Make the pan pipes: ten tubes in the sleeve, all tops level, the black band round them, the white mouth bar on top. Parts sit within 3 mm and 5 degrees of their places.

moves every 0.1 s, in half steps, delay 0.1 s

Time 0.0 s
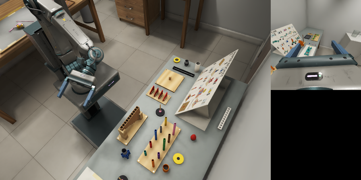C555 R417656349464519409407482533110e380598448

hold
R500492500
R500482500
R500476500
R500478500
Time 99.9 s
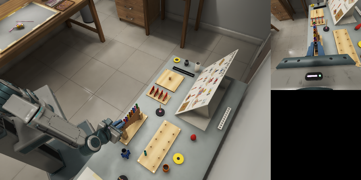C555 R462710349543561567582506442011e375616333

R499536502
R500526500498500501500
hold
hold
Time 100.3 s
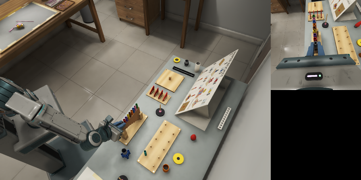C555 R462716350544566561581500442011e377616334

hold
hold
hold
hold
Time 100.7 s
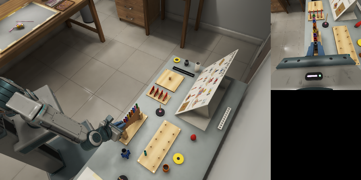C555 R462716350544566561581500442011e377616334

hold
hold
hold
hold
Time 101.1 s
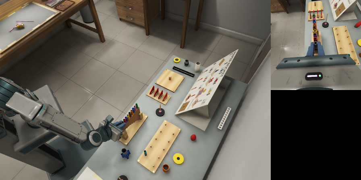C555 R462716350544566561581500442011e377616334

hold
hold
hold
hold
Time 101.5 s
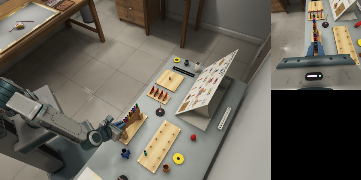C555 R462716350544566561581500442011e377616334

hold
hold
hold
R500500500500500500513
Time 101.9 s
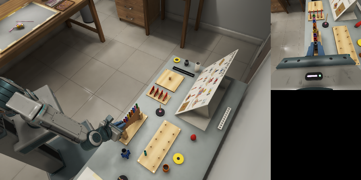C555 R462716350544566561581500442011e377616334

hold
hold
hold
R498496499
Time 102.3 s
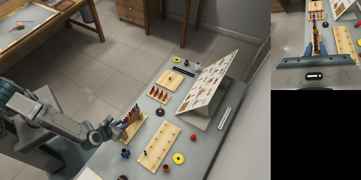C555 R462716350544566561581500442024e377616334

R490476486
R481454472
R481434456500502500500
R492432444500506500500e466482506
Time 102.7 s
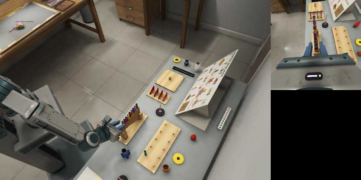C555 R460711348544566561581500442024e374614336

R523464437500510500500e494504485
R552506435500516500500
R562550440500516500500
R556574448500516500500
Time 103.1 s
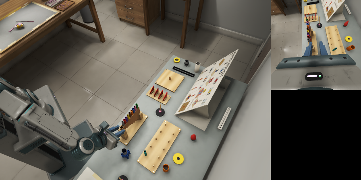C555 R464704335548566558577500436024e372614334

R550588450499516498500
R551592452499514498500
R547590455500514500500
R544584458500514500500
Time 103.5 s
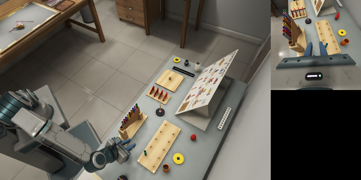C555 R475721324554566552570500428024e383627324

R534568465499510498500
R524546474499508498500
R511522488
hold
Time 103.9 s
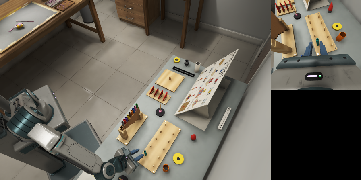C555 R483735317558565549564500423024e390639318

R500500500
hold
R502502501
R511510509
R522522517
